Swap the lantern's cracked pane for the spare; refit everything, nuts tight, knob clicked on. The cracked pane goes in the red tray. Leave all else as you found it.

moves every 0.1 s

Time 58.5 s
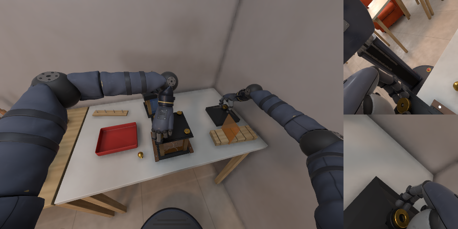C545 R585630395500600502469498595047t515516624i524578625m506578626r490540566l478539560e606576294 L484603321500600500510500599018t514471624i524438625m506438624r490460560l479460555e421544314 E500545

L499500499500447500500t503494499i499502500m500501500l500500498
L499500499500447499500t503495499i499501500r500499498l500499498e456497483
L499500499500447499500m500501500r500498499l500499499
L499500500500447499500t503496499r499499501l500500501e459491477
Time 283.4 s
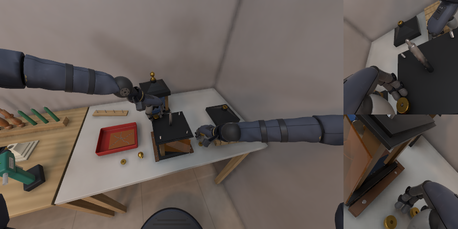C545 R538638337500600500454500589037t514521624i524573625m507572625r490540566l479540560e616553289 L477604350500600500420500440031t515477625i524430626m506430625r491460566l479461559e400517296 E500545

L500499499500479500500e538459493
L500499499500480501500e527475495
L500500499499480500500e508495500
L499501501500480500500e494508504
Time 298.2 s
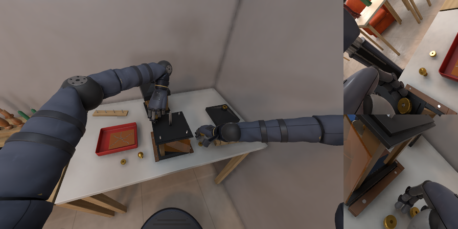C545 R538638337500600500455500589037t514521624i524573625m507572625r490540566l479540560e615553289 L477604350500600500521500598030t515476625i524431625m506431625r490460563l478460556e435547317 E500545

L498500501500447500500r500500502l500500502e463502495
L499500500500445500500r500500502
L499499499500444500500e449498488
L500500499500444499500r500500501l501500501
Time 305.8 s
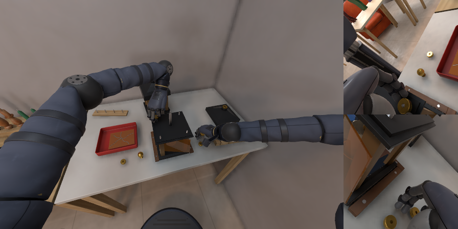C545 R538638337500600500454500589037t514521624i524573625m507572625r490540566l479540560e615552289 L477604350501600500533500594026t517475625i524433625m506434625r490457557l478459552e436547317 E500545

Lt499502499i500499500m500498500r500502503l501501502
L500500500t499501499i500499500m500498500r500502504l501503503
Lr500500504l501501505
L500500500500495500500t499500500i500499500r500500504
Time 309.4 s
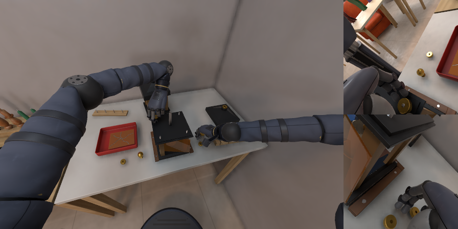C545 R538638337500600500454500589037t514521624i524573625m507572625r490540566l479540560e615552289 L477604350500600500533500594029t518476624i525432625m504431625r491460561l479461555e436547317 E500545

Li499498500r500500502l500501502
Lr500500502l500500502
hold
Lr500500502
R500503500 L500496500l500499501e501493499
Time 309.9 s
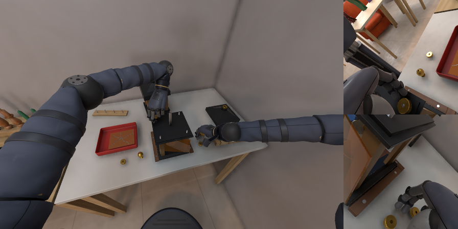C545 R538638337500600500454500589037t514521624i524573625m507572625r490540566l479540560e615552289 L477604350500600500533500594032t516477624i524430625m506430625r491460565l479462558e436547317 E500545

R499514500 L500484500e503481498
R499522500t501505500i500496500m500495500 L499474499500498500500t499502500i500497500m501497500r499499501l500499501e501474496
R500516500i500491500 L495478495500491500500l500500501e490480496
R500505500t500505500i500496500m500495500 L490488491500481500500e476489496
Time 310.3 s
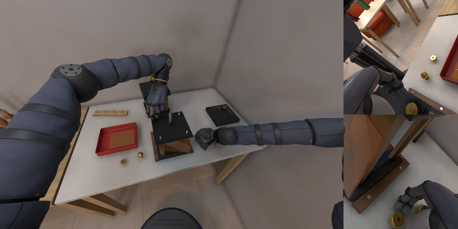C545 R537645337500600500454501589032t515523624i524570625m507570625r490540566l479540560e614556290 L477597350500600500531500595034t515478624i524428625m506429625r490460566l479461559e435539316 E500545

Rt500504500i500496500m500495500 L483498487500471500500m500499500e460495494
Rt500504500i500497500 L479504483500464500500e449499491
Rt500504500 L479505481499461500500e444498485
Rt501511497i499495499m499495498r500500499 L480504481499461499500e444496480
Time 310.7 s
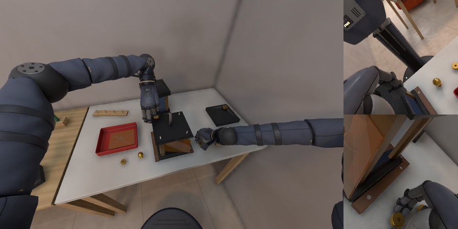C545 R538645337500600500454500589022t515528624i524564625m507564625r490540566l479540560e614557290 L469597343500600500480500598037t515479624i524427625m506427625r490460566l479461560e416537312 E500545

Rt503526491i498488496m499487495r500500497l500500498 L480504481500461499500
Rt504536483i497482493m499482491 L479505480500461500500
Rt503531486i498483493m499484492r500500497l501500497 L479505481500460500500e447498466
Rt503529488i498483494m499484493r500500497 L479506481500461499500e450497461
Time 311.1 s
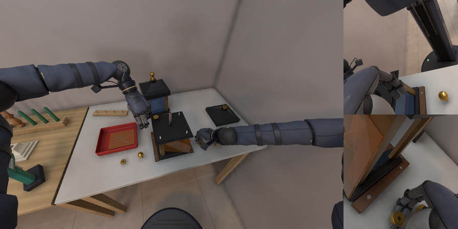C545 R538645337500600500454500589016t516532623i524563625m506563625r490540563l479540557e614557290 L460599335499600500429499571037t515479624i524427625m506427625r490460566l479461560e393536300 E500545

Rt502525490i498485495m499486494r500500497l501500498 L479507481500461499500e454498458
Rt502522492i497488496m500488495r500500497l500500498 L480509481500462500500
Rt501516495i497492498m500492497r500500497l500500498 L480513481500462500500
Rt500511497i498494498m500494498l500500498 L480517481500462499500e464514453
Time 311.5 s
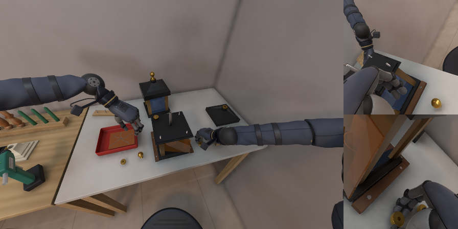C545 R538645337500600500454500589017t515531624i524563625m506563625r490540560l479540555e614556290 L452603327499600500402499522037t515479624i524427625m506427625r490460566l479461560e375536282 E500545

Rt500508498i499495499m500496499r500501498l500501498 L481522482500463499500e469519455
Rt500505499i500496499m500497499l500501498 L481527483500464500500e474525457
L482536483499465500500e478531459
Rr499501499l500501499 L483542483500466500500e483531462
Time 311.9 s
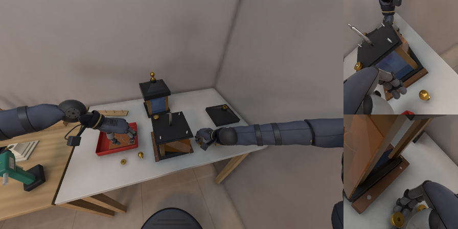C545 R538645338500600500454500589019t515529624i524563625m506563625r491540558l479541552e614557290 L444615319500600500405500469037t515479624i524427625m506427625r490460566l479461560e363547263 E500545

Rt500507498 L484545485500468500500e489524470
Rt500509498i499495499m500495499r499501499l500501499 L485544486500470500500
Rt500510498r500502499 L486540488500473500500
L489534489500478500500
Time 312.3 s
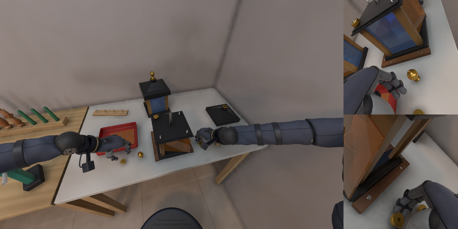C545 R538644337500600500454500589019t515529624i524563625m506563625r490541557l478542551e614556290 L438631314501600499425500434037t515479624i524427625m506427625r490460566l479461560e360555253 E500545

Rt500508498i499496499 L493521493501486500500
Rt500506498i499497499m500497498 L497508498
Rt500504499i499498499m500497499r500500501l501499501
Rt500504499m500498499r500499502l501499502 L500500501500500501500
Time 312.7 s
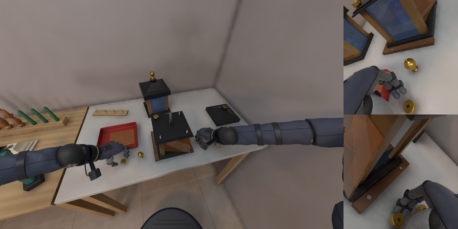C545 R538644337500600500454500589019t514529624i524563625m506563625r490543556l478542551e614556290 L436638311501600500437501423037t515479624i524427625m506427625r490460566l479461560e359557251 E500545

Rr500499503l501499503
Rt501508498i500496499m500496498
R500499500t501510498m500495498r500501500l500500499 L500500500
R500492500t501511497i499495499r500501498 L501509501
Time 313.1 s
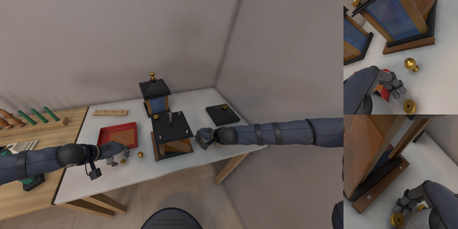C545 R538644337500600500454500589019t514529624i524563625m506562625r490542559l479541554e614556290 L435638311500600500437500423037t515479624i524427625m506427625r490460566l479461560e359557252 E500545

R500482500 L501520503t500499500i500502500m500503500
R500472500500499500500t501510498r500501498l500501499 L501518502t500491500i500510500m500505500
R499464500500498500500t501508498l500501499 Lm500505500
R499455499500496500500i499496499m500496499 Lt500497500i500505500m500505500
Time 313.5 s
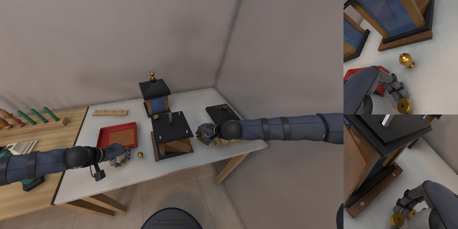C545 R537633337500600500453500588019t515529624i523563625m506563625r490543557l478542552e616550287 L436644312500600500437500423025t515473624i524435625m506431625r490460566l479461560e360558255 E500545

R498447498500495500500t500506499i500497499m500497499e506466488 Lt500497500i500502500m500505500
R498445499500493500500t500505499r500499501l501499501e507472486 L500500500t501487497i499507498m500506498r500500499l500500499e499501500
R497447499500491500500t500504499i500498499r500499502l501499502e507479485 Lt503472490i498515495m499512494r500500497l501500497
R496455498500487500500t500504499m500498499r500499503 Lt504466485i497518493m499515492
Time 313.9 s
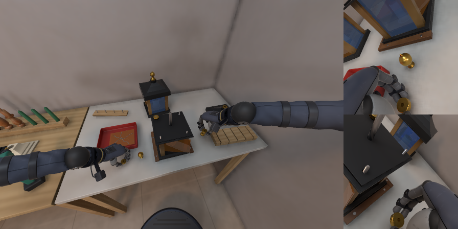C545 R537611337500600501445500583019t515529625i524563625m506563625r490542558l479541552e619539282 L436645312500600500437500423018t515470624i524437625m506436624r490460565l479461559e361559256 E500545

R495464498500482500500t500503499r500499503l500499503 Lt504471488i497516494m499513494r500500497l501499497
R494474498499476500500t500506498 Lt504473489i497516495m500513495r500500497l501500497
R493480498499472500500t500510498i499496499m500496499r499500500l500500501 Lt503476490i498515495m500512495l501500498
R492485498500469500500t501513497i499494499m500494498r499501498l500501498 Lt503478492i498514496m500511496r500500497l500500498
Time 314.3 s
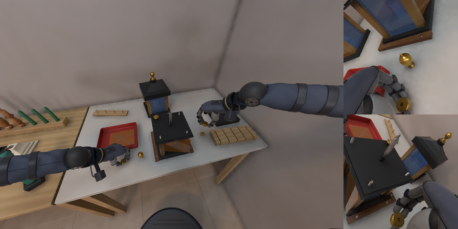C545 R534599336500600500421500561019t514529624i524563625m506563625r490542560l478540555e619535280 L436645312500600500437500423017t514468623i524437625m506436624r490460561l479461555e360559255 E500545

R492490497500467500500t501517496i499492498m500492497 Lt503482494i498511496m500508497l500500498
R491493496500465500500t501514496r500501497l500501498 Lt503485495i498510497r500499497l500500498
R491495496500464500500t501510497i499495498m500494497l500501498e489510518 Lt502487496i499509497m500506498r500499497l500499498
R490497496500463500500t501507498i499496499m500495498r500501498e484508522 Lt502488497i499508498
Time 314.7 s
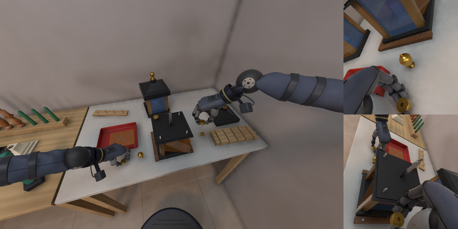C545 R530595335501600500401500515018t514530624i524563625m506563625r490543557l478542552e616539285 L436645312500600500437500423018t514469624i524437625m506436625r490459558l479460553e360559255 E500545

R490498496500462500500t501505499i499497499m500497499r500500499e480508525 Lt502487496r500499498l500499499
R490500496500461500500r500499501l501499501e477507526 Ll500499499
R490500497500461500500t500505499i499497499e473506527
R490500496500461500500i499498500m500498499r500499502l501499502e470505527 Lt503486496i498509497r500498499
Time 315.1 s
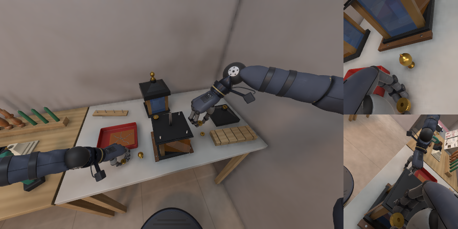C545 R526595333500600501408500460019t515528625i524563625m506563625r490542557l478541552e607542296 L436645312500600500437500423018t514470624i524437625m506436625r490458556l478459551e360559255 E500545

R489500496500461500500t500505499r500500502e468504526 Lt503484496m500507498
R490500496500461500500r500500502l500500502e467503524 Lt503483495i498510497
R490500496500461499500t500504499i500498499e465501522
R490500496500462499500t500503499r500499502l500499502e464500520 Lt503484495
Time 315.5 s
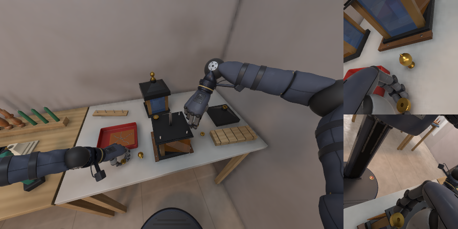C545 R522595331500600500445500416020t514528625i523563626m506563625r490542560l478541554e593543306 L436645312500600500437500423018t514470624i524437625m506436625r490457556l478459551e360559255 E500545

R489499496500462500500i500499499e464496517 Lt503486496i499508498m500506498
R490499496500461500500t500505499i500498500r500499502e465494514 Lt502487496m500505498
R490499497500461499500t501510498i499496499m500496499r500500499l501500500e465495512 Lt502488497i499507498
R490500497500461499500t501515496i499493498m500494498r500501498l501501498e465493510 Lt502490497m500504498
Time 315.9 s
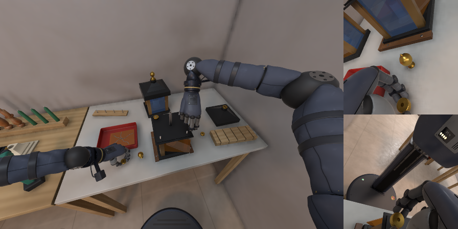C545 R518595330500600500492500400020t515528624i524563625m506563625r490541562l478540556e578542312 L436645312500600500437500423018t514470624i524437626m506436625r490457556l478459551e360559255 E500545

R490500496500462500500m500493498e467483506 Lt502491498i499506498
R491499496500467500500t501511497i499495498m500494498r500501497l500501498e472479502 Lm500503499
R493499497501473500500t501509498i499496499m499495498l500501498e476479500 Lt502489497
R496499498501484499500t501507498m499496498r500501497e485486499 Lt502488497i498507498m500504499
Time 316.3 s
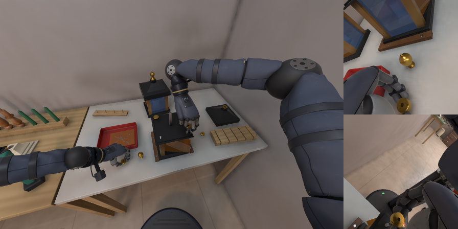C545 R514595329500600500543500410018t514530624i524563625m507563626r490542559l479541553e566534314 L436645312500600500437500423019t514470624i524437625m506436625r490457556l478459551e361559255 E500545

R499499499500494499500i499496499e494494499
Rt501506499r500500499
Rt501507499 L500500500
R500500500t501510498i499495499m500496499
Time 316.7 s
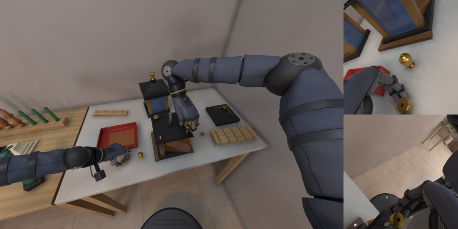C545 R514594328501600500552500414019t515529625i523563625m506562625r490542557l478541552e565532313 L436644312500600500437500423019t514470624i524437625m506436625r490457556l478459551e360559255 E500545

R500505500500500501500
R501512501t500508498i500497499m500497499
R501513501t500505499
R501511501t500504499i500498499m501498499r500500501l500500501
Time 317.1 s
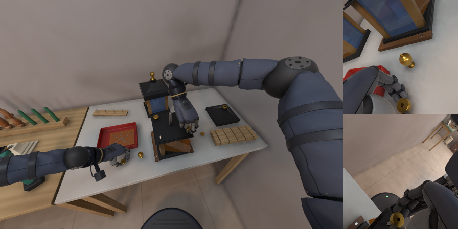C545 R514598328500600500552500414019t515529625i524563625m506563625r490542557l478541552e565535314 L436644312500600500437500423019t514470624i524437625m506436625r490457556l478459551e360559255 E500545

R500509500t500503499r500499502l500499502
R500507499r500499503l501499503
R500504500t500504499r500499503
Rt500507498i499497499m499497499
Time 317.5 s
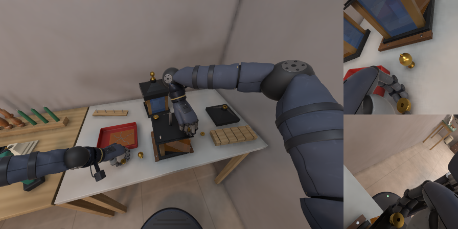C545 R514601329500600500552500414020t515528624i524563625m507563625r490541560l479540555e565537315 L436644312500600500437500423019t514470624i524437625m506436625r490457556l478459551e360559255 E500545

Rt500511497i499495499m499495498r500501499l500500499
Rt501512497r500501497l500500498
Rt501513496i499493498m500493497
R500502500t501512497r499501497l500501498
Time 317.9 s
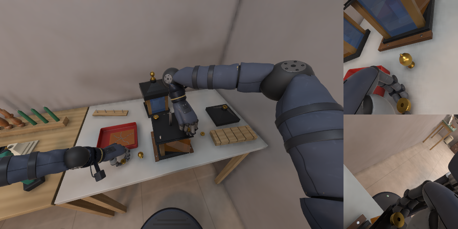C545 R514601329500600500552500414018t514530624i524563625m506563625r490542558l479540553e565537315 L436644312500600500437500423019t514470624i524437625m506436625r490457556l478459551e360559255 E500545

R500506500t501511497i499494498m500494498e500500500
R500506500l500501498e499499500
hold
Rt501510498i499495499
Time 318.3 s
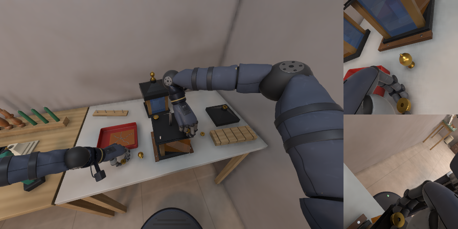C545 R514603329500600500552500414018t514529624i524563625m506563625r490543556l478542551e565537315 L436645312500600500437500423019t514470624i524437625m506436625r490457556l478459551e360559255 E500545

Rm500495498
R500500500500501501500t501509498
R500500500500518501500t501508498i499496499m500496499
R500501500500538500500t501506499i499497499m500497499e521505497
R501501500500550500500t501504499i499498499r500500501l501500501e529501494
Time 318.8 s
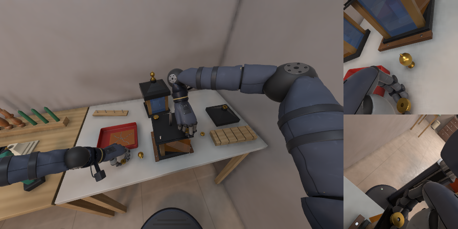C545 R514603329499600500527501404019t514529624i524563625m506563625r490543556l478542551e569538314 L436645312500600500437500423019t514470624i524437625m506436625r490457556l478459551e360559255 E500545

R501500500499553500500t501503499m500498499r500499502l501499502
R500500500499553501500r500499503l501499503e540499487
R500501500500553501500t501506499m500497499r500499503l500499503
R501500500500553500500t501511497i499495499m500495498r500500501l500500501e542493480
